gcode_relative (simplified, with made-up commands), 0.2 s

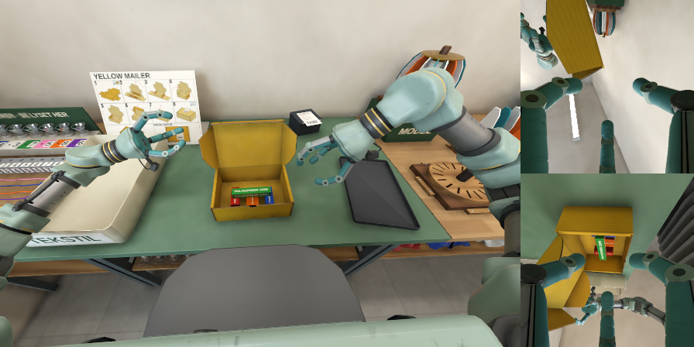R 414 -158 1004, 8 59 -80, -88 42 22, 62, tips 0 -39 147, 34 19 146, -34 20 147. L 544 214 1043, 33 -93 15, 81 19 -55, 70, tips 0 43 147, 37 -21 147, -37 -21 146. Base. Camera 103 -5 1328, 67 -4 -74, -6 -100 0

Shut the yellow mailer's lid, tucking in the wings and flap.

T1 G91 G1 X30.4 Y-4.9 Z9.0 A13.8 B-0.6 C-2.5 S62.0
T2 G91 G1 X0.0 Y0.0 Z0.0 A0.0 B0.0 C0.0 S70.4
